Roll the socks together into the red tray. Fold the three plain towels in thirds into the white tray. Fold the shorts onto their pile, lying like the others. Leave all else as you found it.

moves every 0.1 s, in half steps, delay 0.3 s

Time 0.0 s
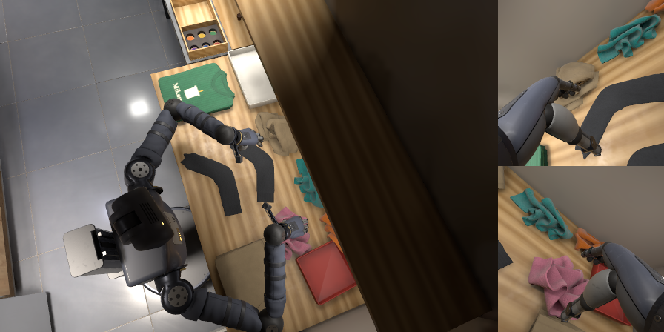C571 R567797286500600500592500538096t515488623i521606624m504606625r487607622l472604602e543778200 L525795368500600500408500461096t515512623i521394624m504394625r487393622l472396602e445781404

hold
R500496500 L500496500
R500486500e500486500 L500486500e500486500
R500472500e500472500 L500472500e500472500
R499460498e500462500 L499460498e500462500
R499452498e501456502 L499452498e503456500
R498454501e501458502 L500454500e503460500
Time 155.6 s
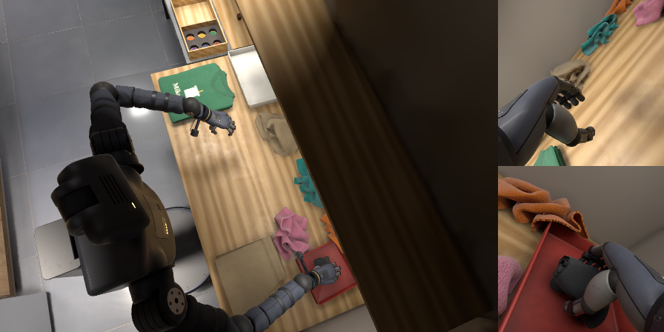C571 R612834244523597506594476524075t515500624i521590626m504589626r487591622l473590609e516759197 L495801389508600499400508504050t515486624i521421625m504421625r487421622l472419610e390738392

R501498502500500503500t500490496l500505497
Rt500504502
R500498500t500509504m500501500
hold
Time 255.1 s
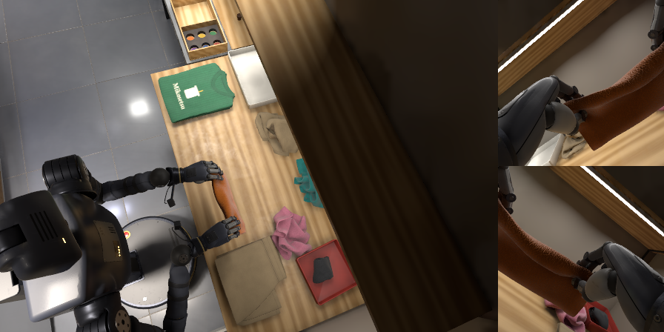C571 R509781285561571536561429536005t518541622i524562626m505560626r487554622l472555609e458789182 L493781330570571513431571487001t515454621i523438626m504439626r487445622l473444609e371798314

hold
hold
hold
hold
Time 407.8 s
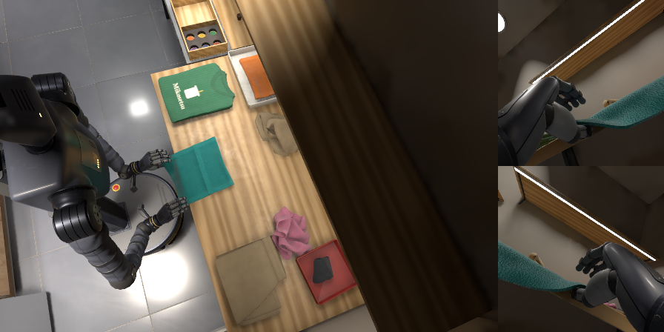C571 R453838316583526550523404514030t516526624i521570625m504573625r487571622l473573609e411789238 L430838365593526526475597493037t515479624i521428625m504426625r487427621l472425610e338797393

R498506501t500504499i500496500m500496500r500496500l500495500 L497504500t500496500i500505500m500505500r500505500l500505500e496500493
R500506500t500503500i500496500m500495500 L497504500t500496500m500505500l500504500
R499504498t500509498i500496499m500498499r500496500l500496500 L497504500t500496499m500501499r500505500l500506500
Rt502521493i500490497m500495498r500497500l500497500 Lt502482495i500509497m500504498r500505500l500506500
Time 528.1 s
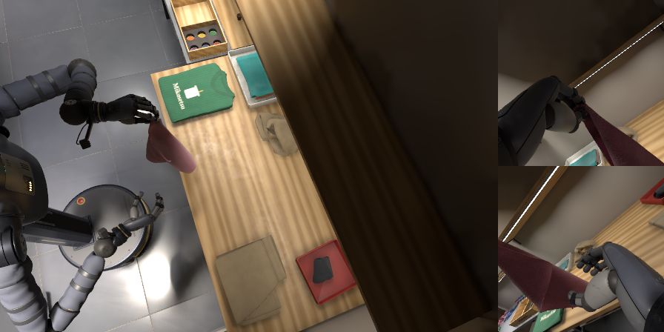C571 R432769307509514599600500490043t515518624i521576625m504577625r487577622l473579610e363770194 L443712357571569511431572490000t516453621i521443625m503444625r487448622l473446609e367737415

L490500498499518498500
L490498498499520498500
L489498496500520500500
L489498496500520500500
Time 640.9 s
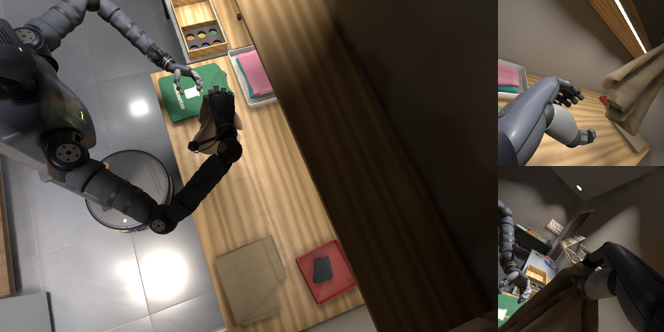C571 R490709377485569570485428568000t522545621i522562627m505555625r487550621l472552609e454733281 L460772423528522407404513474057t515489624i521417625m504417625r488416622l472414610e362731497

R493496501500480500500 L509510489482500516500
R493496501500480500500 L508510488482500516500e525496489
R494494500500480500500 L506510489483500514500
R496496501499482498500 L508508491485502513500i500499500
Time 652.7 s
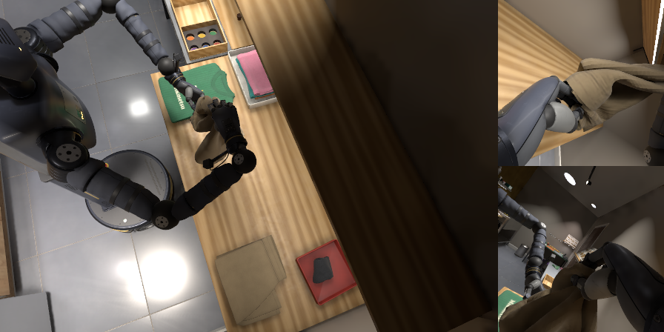C571 R491714367471568568473426562000t522545621i521562627m505555625r487550621l472552609e455735285 L470756391510501401407465490000t512447618i523444625m503440627r488449622l473447609e387719483

R501512483500508500500 L492450515520506477500
R501508483502508499500 L492452512520504477500
R501508483502506499500e485498476 L494454511520504477500
R501508486501506502500 L494452511519504476500
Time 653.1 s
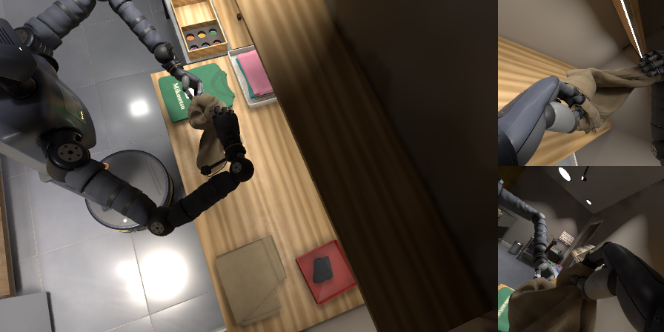C571 R492717363475567570478426563000t522545621i521562627m505555625r487550621l472552609e452737280 L468746396507515401402482490000t512447618i523444625m503440627r488449622l473447609e383708486

R499508487501508502500 L494452508520504474500m502516492
R499508487500508500500 L495454507521504476500
R498506489502508499500 L497454505520504477500m501516492
R498508491503506500500e487510488 L496454501520504477500
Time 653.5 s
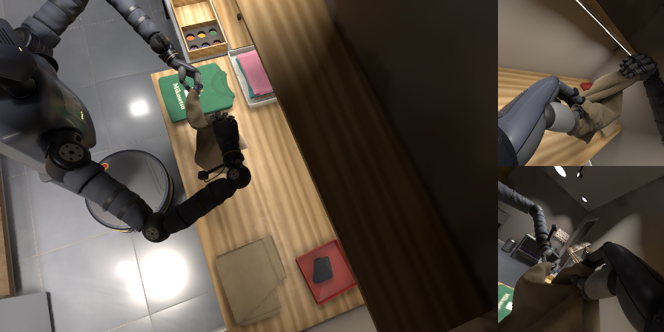C571 R492719360478566572481425563000t522545621i521562627m505555625r487550621l472552609e449737275 L466737398508528404400501492000t512447617i523444625m503440627r488449622l473447609e379700488

R498508491501506502500e488514492 L496452498519502476500
R498510494500506500500e488514492 L497452497519500476500
R498510494500508500500 L496452495519500476500
R496510495500506500500 L495450494520502474500
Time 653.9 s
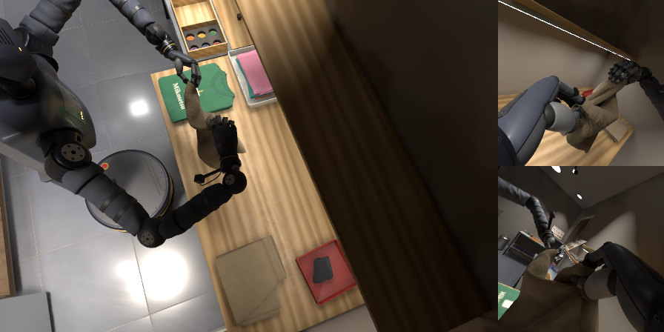C571 R492721358482565574484424563000t522545621i522562627m505555625r487550621l472552609e446738272 L466728399511540409402517495000t511447617i524445625m503440627r488449622l473447609e375694488

R496508495503506500500 L493450492520502474500
R496508495503506500500e486512491 L493450492519500476500
R497506497500506500500e486514493 L495450491519498476500
R496506498500506500500e490510495 L495450491519498476500
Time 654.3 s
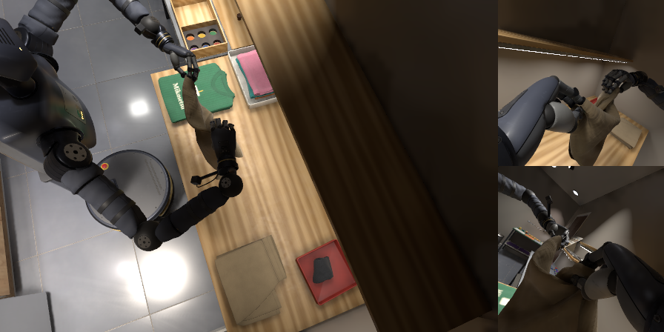C571 R492723357486565575488424564000t522545621i522562627m505555625r487550621l472552609e443740269 L466717399520552417407537501000t511447617i523445625m503440627r488449622l473447609e373691489

R494506500500506500500e486506491 L495450491519498476500
R496506498500506500500 L496448490519496476500
R495504497500506500500 L495448486519496476500
R495504497500506500500 L497450484519494476500
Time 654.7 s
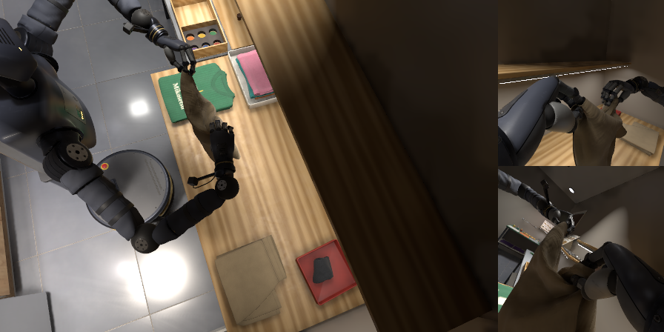C571 R492725356489564576491423564000t522545621i522562627m505555625r487550621l472552609e440742267 L465707397531559425415553506000t511447617i523445625m503440627r488449622l473447609e371688489

R494504500500504500500 L497448484520494474500
R494502500500504500500e490510495 L498448486519494476500
R494500500500506500500e492512497 L498448486520494477500
R496502501500506500500e492510497 L497448484520492477500
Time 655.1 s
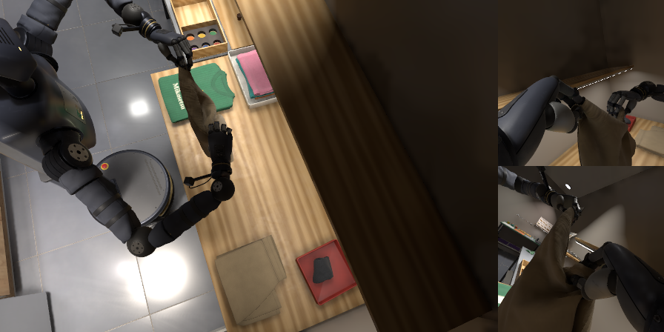C571 R491726356493564576494423564000t522545621i522562627m505555625r487550621l472552609e438742265 L465696394544562436425566512000t511447617i523445625m503440627r488449622l473447609e371685488

R494500500500506500500e490506495 L497448484519490476500
R493500501500506500500e491500492 L497450484517490477500
R494502502 L497452484517490480500
R494502502499504498500 L497456487515492481500
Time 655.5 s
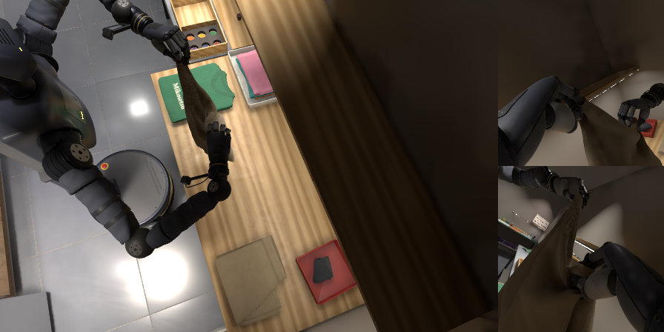C571 R490727356495564577496423564000t522545621i522563627m505555625r487550621l472552609e436744264 L465686392556563446435574519000t511447617i523445625m503440627r488449622l473447609e372680485

R496500501499504498500t499532481 L498464491512494484500
L499474493508496488500
R500502500500502500500
Rt499532480m500489494 L498494501
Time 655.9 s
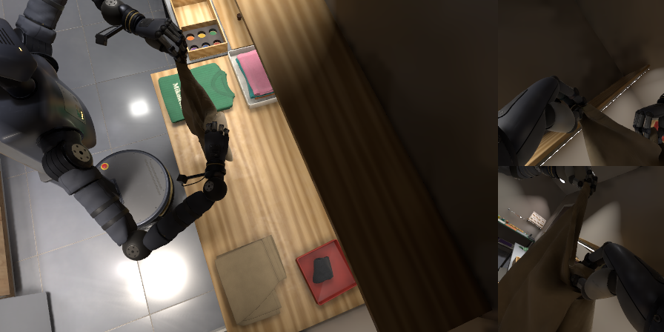C571 R489727356498564577499423564000t522545621i522563627m505555625r487550621l472552609e434744262 L466677389569559459446580524000t511447617i523445625m503440627r488449622l473447609e373674481

hold
R498500501
hold
hold
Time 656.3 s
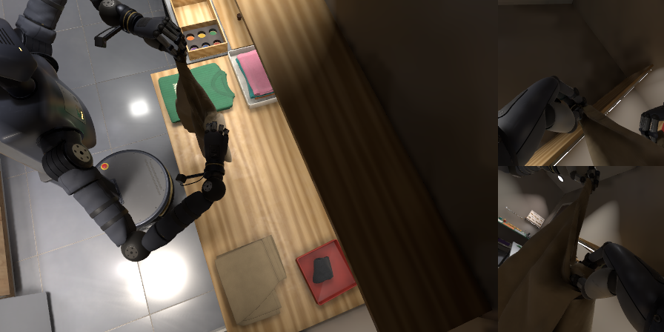C571 R489727356499564577500423564000t522545621i522563627m505555625r487550621l472552609e433744261 L466674388573557462449582526000t511447617i523445625m503440627r488449622l473447609e373673479

hold
R494504508497500500500
R489504518494500500500
R486504523493500498500
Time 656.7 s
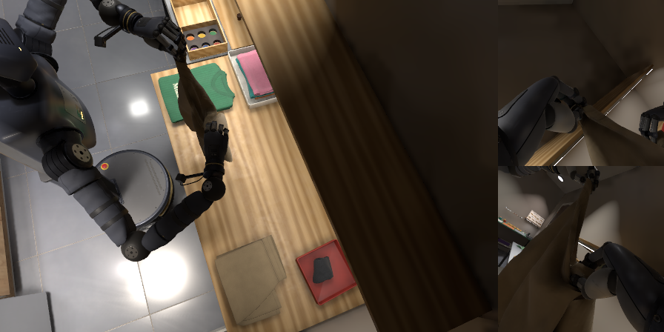C571 R489726356499564577500423564000t522545621i522563627m505555625r487550621l472552609e433744261 L466673388573557462449582526000t511447617i523445625m503440627r488449622l473447609e373673480

R486504523493502498500
R486504523494502500500
R487504519494502500500t499532481
R492504512494500500500t497524488i498475491m499492496r500502500l500502500
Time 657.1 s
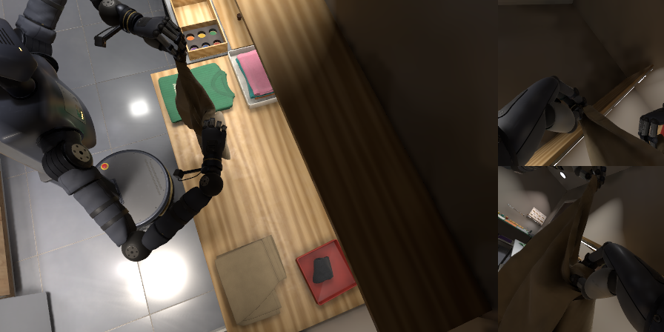C571 R487727360500567574500426567000t522545622i522563627m505555625r487550621l472552609e434743261 L466673388573557462449582526000t511447617i523445625m503440627r488449622l473447609e373673480

R497502505t494505498i499488495m499499498r500507500l500506500
R497500503497500500500t493490502i500496498m499505500r500509500l500509500
R497500503497502500500t493489502l500506500
R498500501497502500500t493485502i501501499m500508501r500508500l500507500
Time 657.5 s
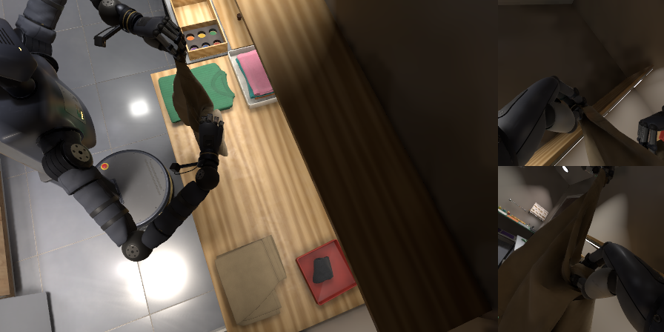C571 R485728363500569572500428569000t522545622i521563627m505555625r487551621l472553609e435742261 L466673388573557462449582526000t511447617i523445625m503440627r488449622l473447609e373673480

R498502501t494489501i501501499m500505500r500505500l500505500
R498502501497500500500t495486500i501506499m500506500r500507500l500508500
Ri500504500m500503500r500504500l500504500
R500498503497500500500t501495500i500507500m500505500r500506500l500506500
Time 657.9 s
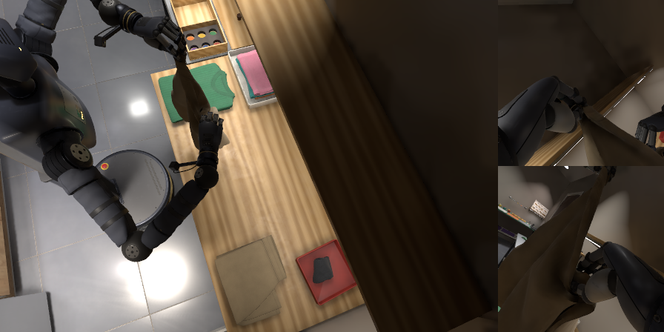C571 R485728364501571570501430571015t516532624i521562625m504563626r487562621l472563609e435741261 L466673388573557462449582526000t511447617i523445625m503440627r488449622l473447609e373673480

R498500504t502499500m500505500r500505500l500505500
R497500503t502499500i500506500m500506500r500506500l500507500
R497502503497502500500t501498500m500505500r500505500
Rt501496500i500505500m500505500r500505500l500506500
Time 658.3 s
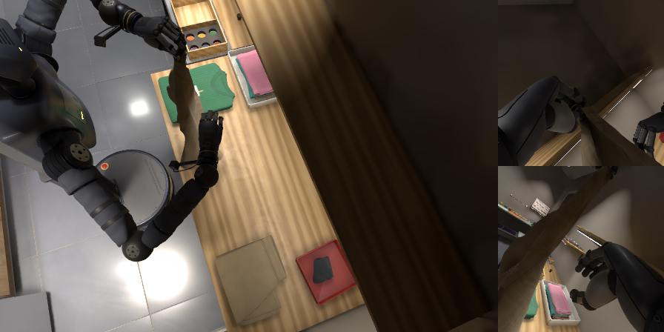C571 R485729364501572569501431572032t513521624i521568625m504568625r487569621l472570610e435740261 L466673388573557462449582526000t511447617i523445625m503440627r488449622l473447609e373673480

R498500501497500500500
Rt500495500i500506500m500505500r500505500l500505500
R498500501
hold
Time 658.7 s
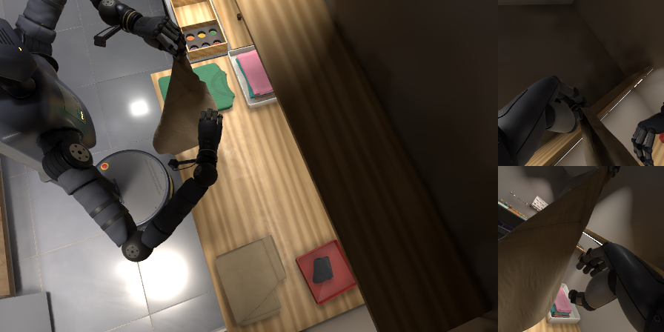C571 R484729364502573568502432573040t515519624i521574625m504575625r487575621l472578610e435739261 L466673388573557462449582526000t511447617i523445625m503440627r488449622l473447609e373673480

hold
hold
hold
hold
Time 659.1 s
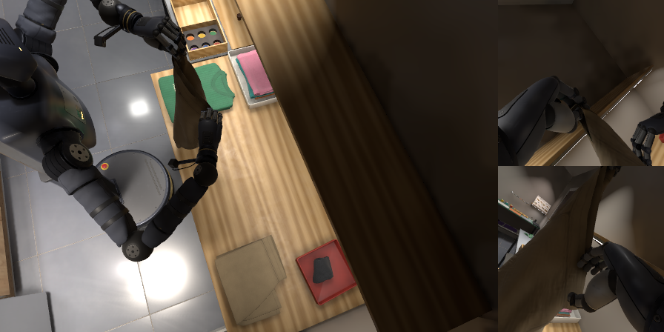C571 R484729364501574567501433574049t515515624i521579625m504579625r487579621l472581610e436739261 L466673388573557462449582526000t511447617i523445625m503440627r488449622l473447609e373673480

hold
hold
hold
hold
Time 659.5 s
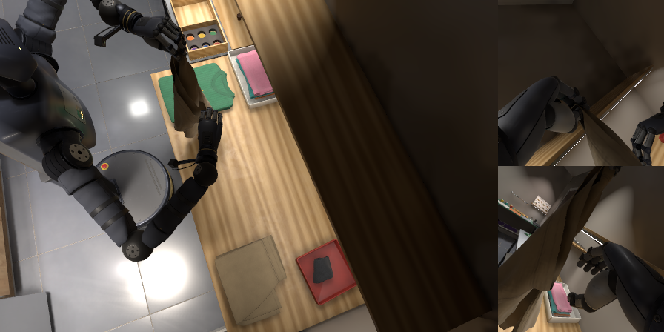C571 R484729365501574567501433574049t515515624i521579625m504579625r487579621l472581610e436739261 L466673388573557462449582526000t511447617i523445625m503440627r488449622l473447609e373673480

hold
hold
hold
hold
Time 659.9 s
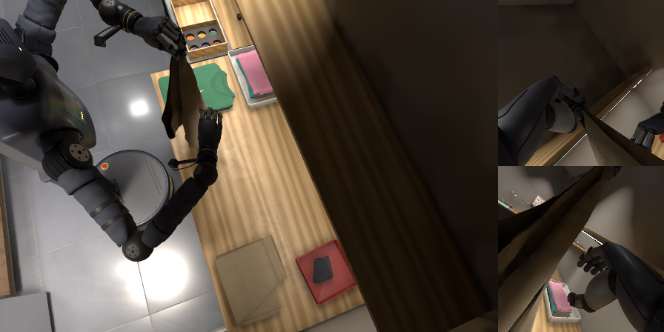C571 R484729364501574567501432574049t515515624i521579625m504579625r487579621l472581610e436739261 L466673388573557462449582526000t511447617i523445625m503440627r488449622l473447609e373673480

hold
hold
hold
hold
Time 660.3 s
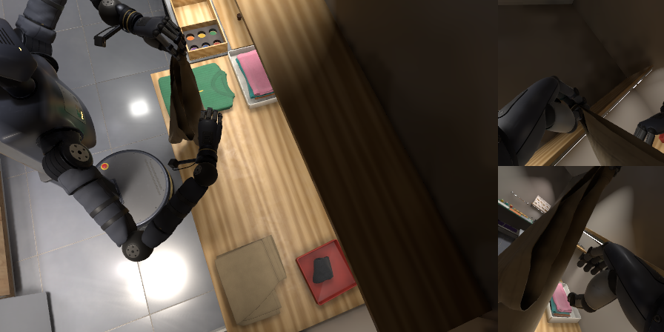C571 R484729364501574567501432574049t515515624i521579625m504579625r487579621l472581610e436739261 L466673388573557462449582526000t511447617i523445625m503440627r488449622l473447609e373673480

hold
hold
hold
hold
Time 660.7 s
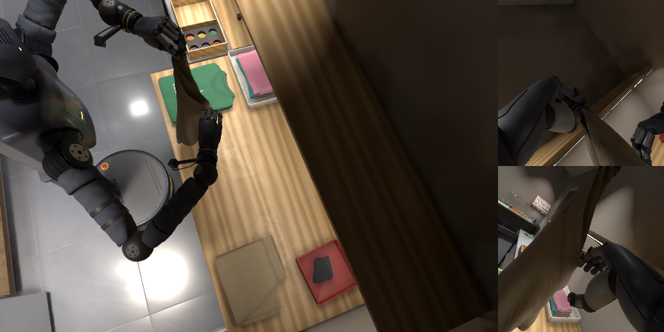C571 R484729365501574567501432574049t515515624i521579625m504579625r487579621l472581610e436739261 L466673388573557462449582526000t511447617i523445625m503440627r488449622l473447609e373673480

hold
hold
hold
hold
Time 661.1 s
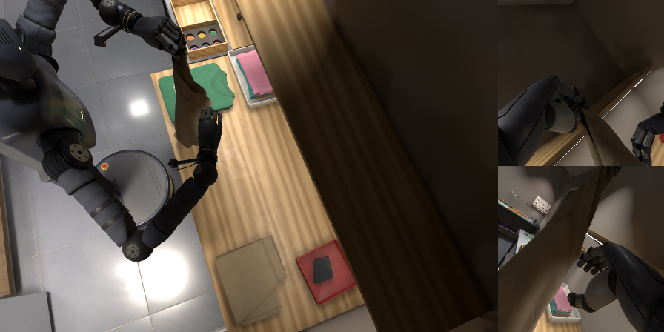C571 R484729364501574567501432574049t515515624i521579625m504579625r487579621l472581610e436739261 L466673388573557462449582526000t511447617i523445625m503440627r488449622l473447609e373673480

hold
hold
hold
hold
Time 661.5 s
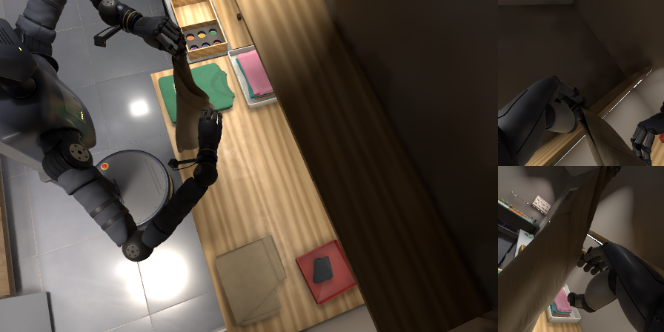C571 R484729364501574567501432574049t515515624i521579625m504579625r487579621l472581610e436739261 L466673388573557462449582526000t511447617i523445625m503440627r488449622l473447609e373673480

hold
hold
hold
hold
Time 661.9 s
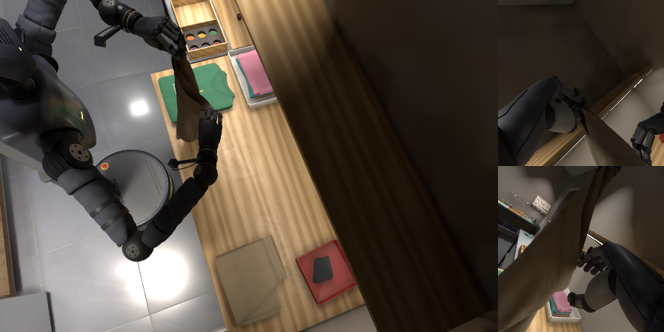C571 R484729364501574567501432574049t515515624i521579625m504579625r487579621l472581610e436739261 L466673388573557462449582526000t511447617i523445625m503440627r488449622l473447609e373673480

hold
hold
hold
hold
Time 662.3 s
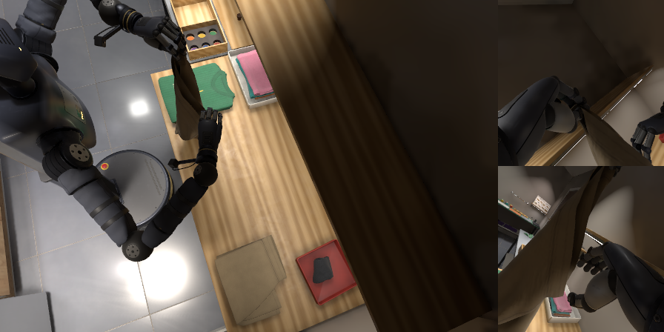C571 R484729364501574567501432574049t515515624i521579625m504579625r487579621l472581610e436739261 L466673388573557462449582526000t511447617i523445625m503440627r488449622l473447609e373673480

hold
hold
hold
hold
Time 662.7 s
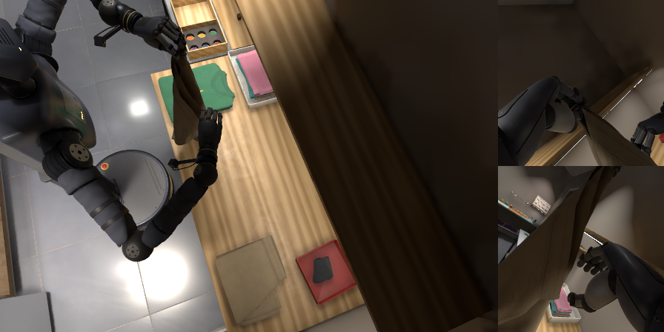C571 R484729364501574567501432574049t515515624i521579625m504579625r487579621l472581610e436739261 L466673388573557462449582526000t511447617i523445625m503440627r488449622l473447609e373673480

hold
hold
hold
hold
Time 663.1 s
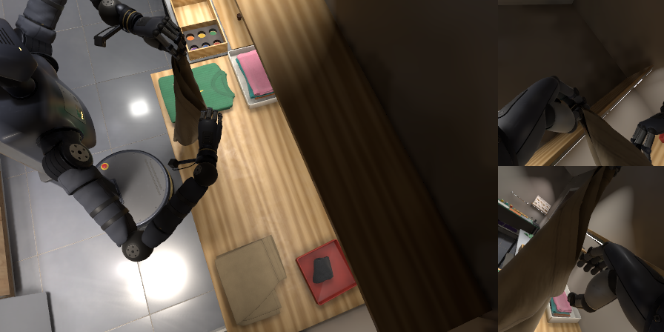C571 R484729364501574567501432574049t515515624i521579625m504579625r487579621l472581610e436739261 L466673388573557462449582526000t511447617i523445625m503440627r488449622l473447609e373673480

hold
hold
hold
hold
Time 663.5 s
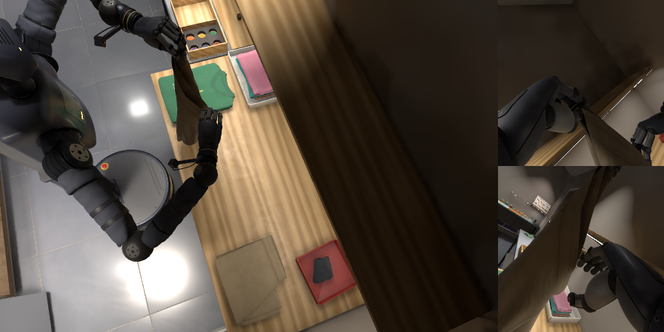C571 R484729364501574567501432574049t515515624i521579625m504579625r487579621l472581610e436739261 L466673388573557462449582526000t511447617i523445625m503440627r488449622l473447609e373673480

hold
hold
hold
hold
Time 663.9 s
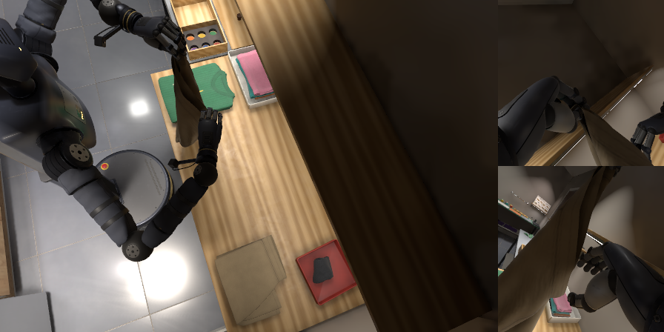C571 R484729364501574567501432574049t515515624i521579625m504579625r487579621l472581610e436739261 L466673388573557462449582526000t511447617i523445625m503440627r488449622l473447609e373673480

hold
hold
hold
hold
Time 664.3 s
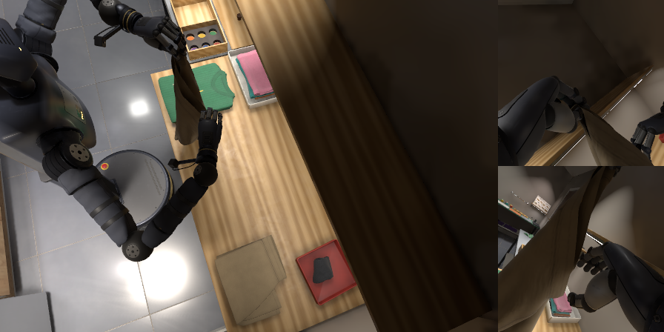C571 R484729364501574567501432574049t515515624i521579625m504579625r487579621l472581610e436739261 L466673388573557462449582526000t511447617i523445625m503440627r488449622l473447609e373673480

hold
R502502496500502506500
R505504488501504510500
R510508481503504516500e489494488
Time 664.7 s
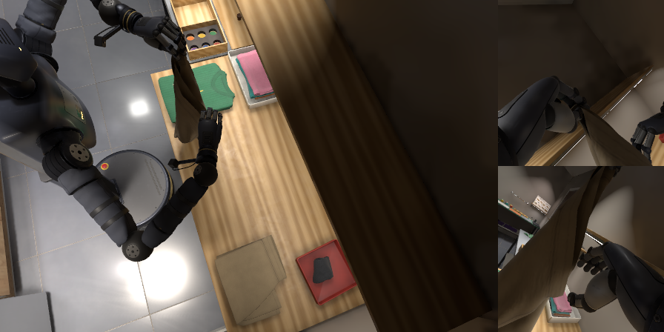C571 R484729364501574567501432574049t515515624i521579625m504579625r487579621l472581610e436739261 L466673388573557462449582526000t511447617i523445625m503440627r488449622l473447609e373673480

R513512473506504522500e488496489
R516514470510506526500e485500489
R515516468509506529500
R515518471507506529500
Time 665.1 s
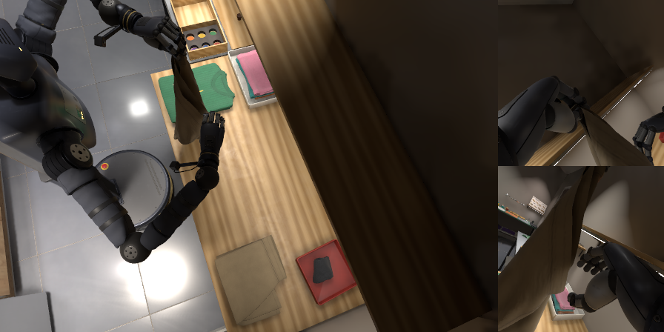C571 R486731362496573569509432573049t515515624i521579625m504579625r487579621l472581610e434738260 L466673388573557462449582526000t511447617i523445625m503440627r488449622l473447609e373673480

R513518473507508529500e489514496
R511520477505508530500e487524501
R510520478505506530500e490526504
R510520478504506529500e490524504
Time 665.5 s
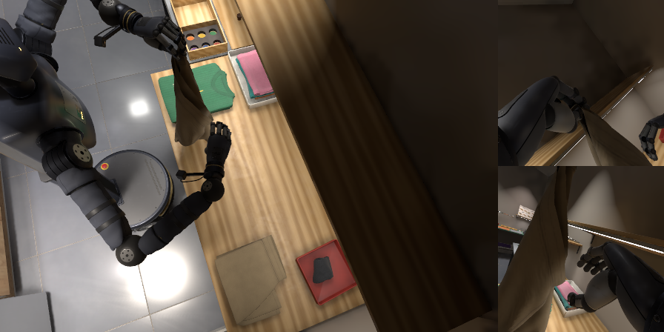C571 R489734355485567573527432568049t515515624i521579625m504579625r487579621l472581610e431739258 L466673388573557462449582526000t511447617i523445625m503440627r488449622l473447609e373673480

R508522479502508530500e490526504
R507522481504508531500e488526505
R508522482505506530500
R507522486504506529500
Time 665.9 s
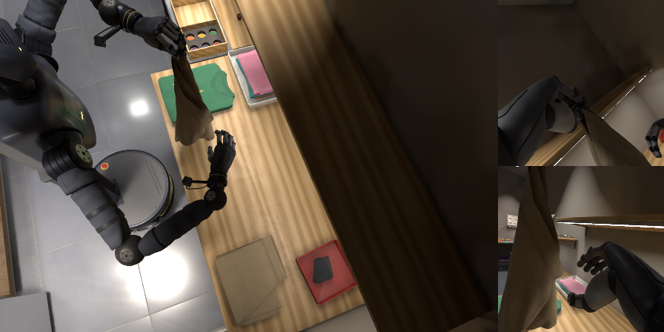C571 R491738350475559576546438564049t515515624i521579625m504579625r487579621l472581610e429744258 L466673388573557462449582526000t511447617i523445625m503440627r488449622l473447609e373673480

R505522488504508529500e489510496
R504520489504510529500e484520500
R504520489507512529500
R504520489507512529500
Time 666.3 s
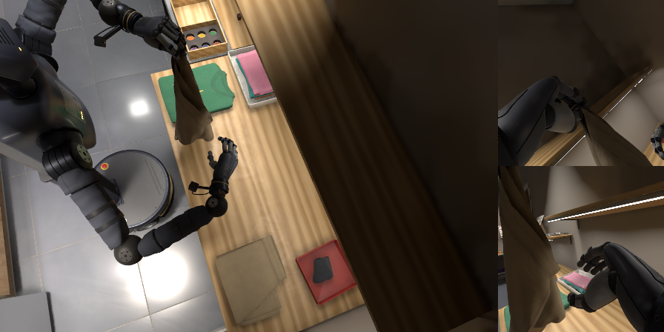C571 R492743347466551579562448559049t515515624i521579625m504579625r487579621l472581610e427748258 L466673388573557462449582526000t511447617i523445625m503440627r488449622l473447609e373673480

R502520490505512527500e480512496
R502520490505512527500e479520500
R501520492505512527500
R501520492505512527500
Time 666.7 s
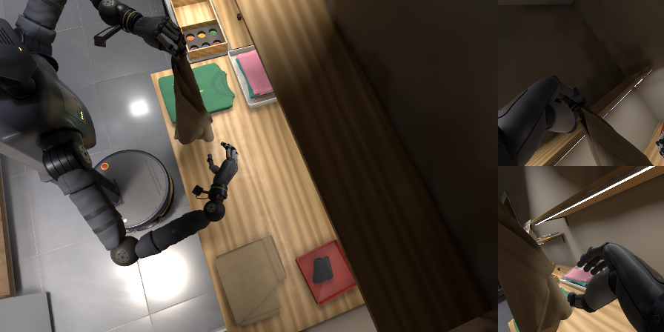C571 R493747345464539584577461551049t515515624i521579625m504579625r487579621l472581610e423751258 L466673388573557462449582526000t511447617i523445625m503440627r488449622l473447609e373673480

R501520492507512529500
R499520493508512527500
R499518496507512526500e482508495
R499518496505512524500e482512497
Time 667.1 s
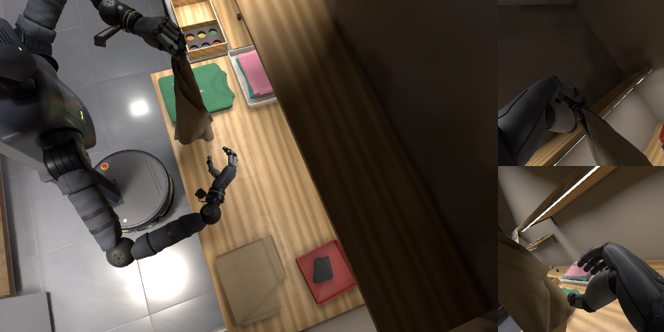C571 R494751343464528589588477542049t515515624i521579625m504579625r487579621l472581610e419753257 L466673388573557462449582526000t511447617i523445625m503440627r488449622l473447609e373673480

R499516496504510523500e485508498
R499512498503508519500
R498506501502506511500
R498504501502502506500
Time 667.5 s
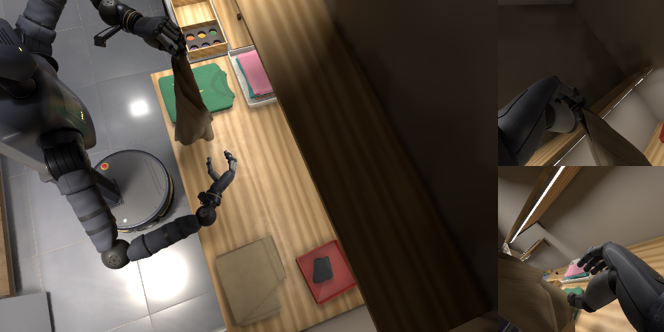C571 R494755342468518593594493533049t515515624i521579625m504579625r487579621l472581610e415755255 L466673388573557462449582526000t511447617i523445625m503440627r488449622l473447609e373673480

hold
hold
hold
hold
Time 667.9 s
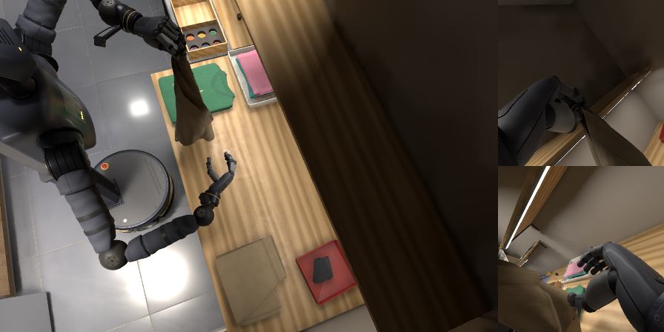C571 R494756342470514594595500530049t515515624i521579625m504579625r487579621l472581610e413755255 L466673388573557462449582526000t511447617i523445625m503440627r488449622l473447609e373673480

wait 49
L498498501502500499500
L498498501502504499500
L498498501503506497500
L498500501503508497500
L498500501505512496500
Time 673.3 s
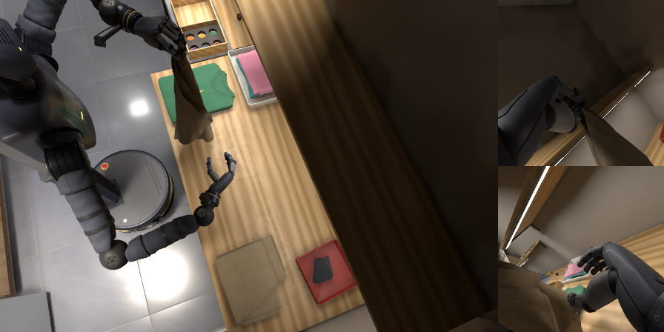C571 R494756342470513594595500530049t515515624i521579625m504579625r487579621l472581610e413755255 L466673388573557462450582527000t511447617i523445625m503440627r488449622l473447609e373673480

L500498503505512496500
L498498501505512496500
L498498501505512496500
L498498501505512496500
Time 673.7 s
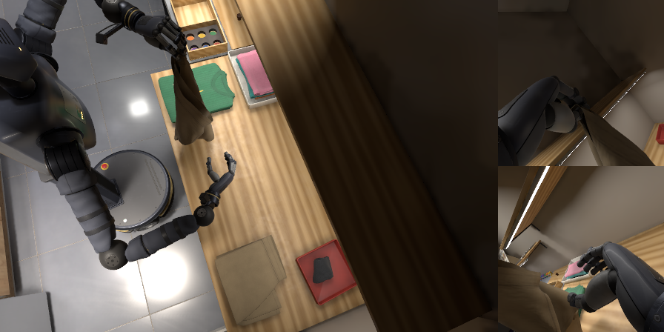C571 R494756342470513594595500530049t515515624i521579625m504579625r487579621l472581610e413755255 L466673388571556458454582533000t511447617i523445625m503440627r488449622l473447609e372674481

L498498501505512496500
L498498501506512495500
L498498501505512496500
L498498501505512496500
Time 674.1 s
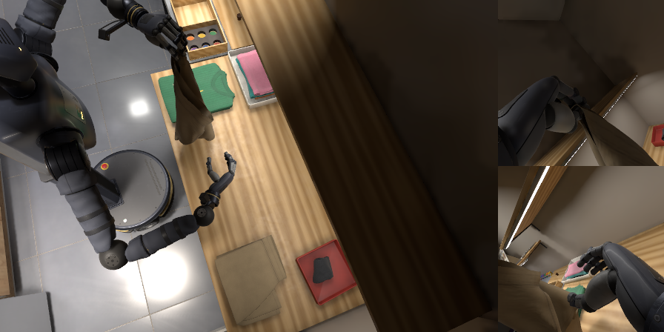C571 R494756342470513594595500530049t515515624i521579625m504579625r487579621l472581610e413755255 L466673388569556454459582540000t511447617i523445625m503440627r488449622l473447609e372674481

L501498502505512496500
L500500500505514496500
L498500501505514496500
L498498501505512496500
